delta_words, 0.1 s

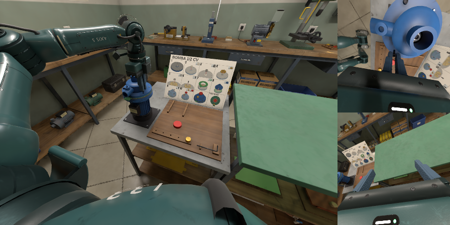R 535 13 -84, 26 50 82, 92 14 -38, 110. L -120 266 462, 1 100 1, 38 -1 92, 9. Base. Head 20 42. Camera 496, 0 68 74, 100 0 0

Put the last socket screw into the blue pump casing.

L down 5 close 9 B500500500 E499500
